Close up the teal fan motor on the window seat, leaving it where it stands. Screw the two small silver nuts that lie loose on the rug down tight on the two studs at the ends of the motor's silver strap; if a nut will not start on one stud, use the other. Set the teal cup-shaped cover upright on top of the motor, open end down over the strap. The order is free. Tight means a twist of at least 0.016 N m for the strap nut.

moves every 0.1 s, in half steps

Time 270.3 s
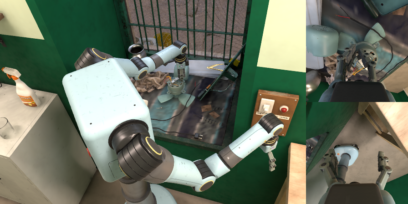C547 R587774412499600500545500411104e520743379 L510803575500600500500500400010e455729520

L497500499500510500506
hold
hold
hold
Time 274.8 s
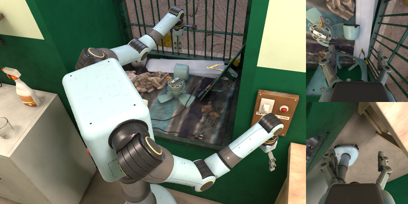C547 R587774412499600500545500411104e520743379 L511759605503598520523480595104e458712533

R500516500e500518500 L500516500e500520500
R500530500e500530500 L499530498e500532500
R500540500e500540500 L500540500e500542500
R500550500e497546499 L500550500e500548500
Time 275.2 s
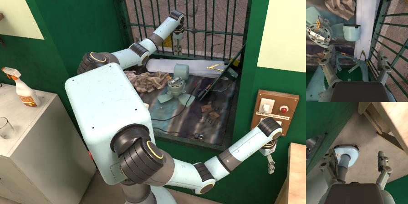C547 R587781412499600500545500411104e520748379 L511767605503598520523480595104e458717533

R499556498e497550499 L498554501e499552498
R499556498e497548499 L499552498e499552498
R497552499e497548499 L499546498e500550500
R497548499e500546500 L499542498e500548500
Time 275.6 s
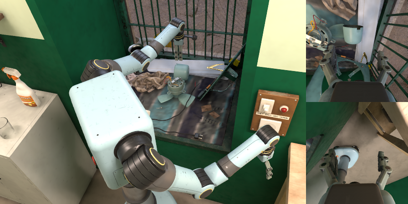C547 R587793412499600500545500411104e519758378 L511777604503598520523480595104e458728533

R497548499501500502500e500546500 L498544501e498548501
R497550499499500503500e500546500 L498544501e500548500
R497552499e501546502 L500544500e500548500
R497548499e500546500 L499540498e501548502
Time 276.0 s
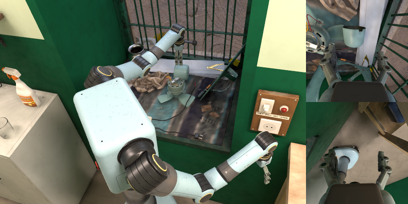C547 R586804411498600499545500411104e519768378 L511787605503598520523480595104e457738533

R497550499501500502500e500546500 L499542498e500548500
R497550499499500503500e500546500 L500542500e501548502
R497552497e500548500 L500542500e501548502
R496550499e498548501 L500540500e499548503
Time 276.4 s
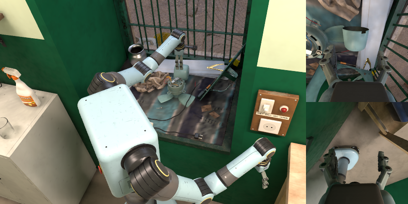C547 R586814411497600498545500411104e519778378 L511796605503598520523480595104e457748534

R495552497499500503500e498548501 L497540499e499548503
R495552497e500546500 L499540498e499548503
R497546497499500503500e502546499 L500536500e499546503
R497532499e503540501 L500522500e499540504
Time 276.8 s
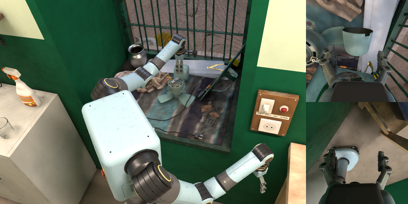C547 R585825411495600498545500411104e519788378 L511804605503598520523480595104e457758534

R498516501e503524501 L500508500e499524503
hold
R500498500
hold
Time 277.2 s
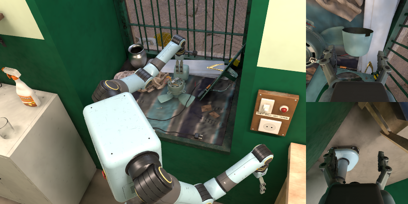C547 R585825411495600498545500411104e520791379 L511804605503598520523479595104e457761535

hold
L504528505501500497500
L507554510
L508566512499502498500
